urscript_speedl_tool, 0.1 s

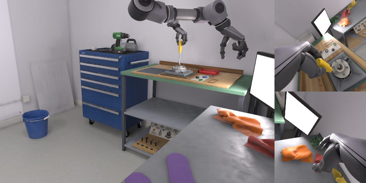R 435 124 1002, 0 100 0, 100 0 -3, 57, tips 15 11 124, 24 83 126, 5 83 125, -11 40 66, -27 37 60. L 369 133 1868, -2 100 -4, -78 1 63, 21, tips 14 -25 124, 22 -61 126, 5 -62 124, -12 -43 55, -28 -40 51. Base. Camera 1243, 0 29 96, 100 -1 0

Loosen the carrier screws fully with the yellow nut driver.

speedl(in_tool([0.000, 0.000, 0.000, 0.00, 0.00, 0.00]), a=5) # right
rq_move(103) # right
set_thumb([0.000, 0.000, 0.000]) # right
set_index([0.000, 0.000, 0.000]) # right
set_middle([0.000, 0.000, 0.000]) # right
set_ring([0.000, 0.000, 0.000]) # right
set_little([0.000, 0.000, 0.000]) # right
speedl(in_tool([0.000, -0.004, -0.004, 0.05, -0.05, -1.86]), a=5) # left
rq_move(239) # left
set_thumb([0.000, 0.000, 0.000]) # left
set_index([0.000, 0.000, 0.000]) # left
set_middle([0.000, 0.000, 0.000]) # left
set_ring([0.000, 0.000, 0.000]) # left
set_little([0.000, 0.000, 0.000]) # left
set_base([0.000, 0.000, 0.00])
